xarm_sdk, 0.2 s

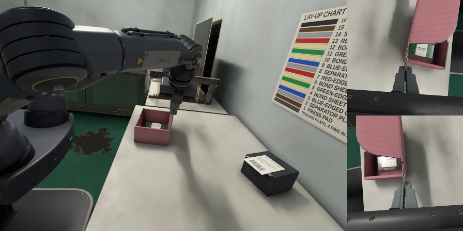R 561 -53 170, 4 44 -90, 99 -14 -2, 2. L 594 220 170, -2 -44 -90, -100 1 2, 2. Base. Camera 446 -640 392, 18 91 -37, 98 -14 14
right.set_servo_cartesian([561.5, -52.7, 169.5, -178.9, -25.9, 81.7])
right.set_gripper_position(16)
left.set_servo_cartesian([594.3, 219.6, 169.9, 178.7, -25.9, -90.0])
left.set_gripper_position(16)
base.move(0.0, 0.0, 0.0)

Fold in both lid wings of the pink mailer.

right.set_servo_cartesian([553.9, -51.8, 170.5, -179.8, -26.2, 73.4])
right.set_gripper_position(26)
left.set_servo_cartesian([587.8, 218.5, 169.8, 179.6, -25.8, -82.3])
left.set_gripper_position(26)
base.move(0.0, -0.1, 0.0)
